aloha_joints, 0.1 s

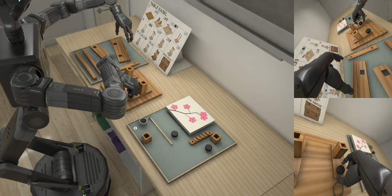R joints 85 27 -99 115 44 -93 109, 441 -67 928, 0 0 -100, 96 -29 0, 26, tips 15 18 124, 15 75 126, 6 44 74, -10 40 66, -21 39 60. L joints 67 63 -56 84 104 -75 -45, 501 341 1012, 0 0 -100, -48 88 0, 96, tips 15 10 123, 23 -104 125, 6 -105 126, -10 -40 66, -22 -39 60. Torso joints 328. Base. Camera 237 -1059 1887, 20 68 -70, 96 -28 0
[1.174, 1.092, -0.971, 1.464, 1.809, -1.302, -0.789, 1.00, 0.015, 0.010, 0.123, 0.023, -0.104, 0.125, 0.006, -0.105, 0.126, -0.010, -0.040, 0.066, -0.022, -0.039, 0.060, 1.475, 0.463, -1.729, 2.009, 0.773, -1.627, 1.894, 0.27, 0.015, 0.018, 0.124, 0.015, 0.075, 0.126, 0.006, 0.044, 0.074, -0.010, 0.040, 0.066, -0.021, 0.039, 0.060, 0.328, 0.000, 0.000, 0.000]

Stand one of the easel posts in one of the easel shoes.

[1.115, 1.146, -0.951, 1.561, 1.887, -1.340, -0.917, 0.79, 0.015, -0.005, 0.124, 0.023, -0.092, 0.126, 0.006, -0.094, 0.126, -0.010, -0.040, 0.067, -0.020, -0.039, 0.060, 1.529, 0.520, -1.685, 2.050, 0.831, -1.624, 1.817, 0.27, 0.015, 0.018, 0.124, 0.015, 0.075, 0.126, 0.007, 0.044, 0.074, -0.010, 0.040, 0.066, -0.021, 0.039, 0.060, 0.328, 0.000, 0.000, 0.000]
